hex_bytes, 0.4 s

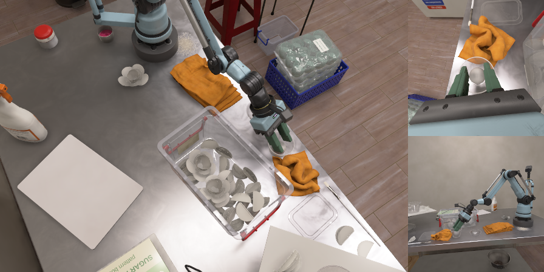R 240 865 402, 49 76 -42, -65 0 -76, 34. Camera 922, 2 90 44, 100 -2 0

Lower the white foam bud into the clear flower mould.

7B47FF859800800800A39
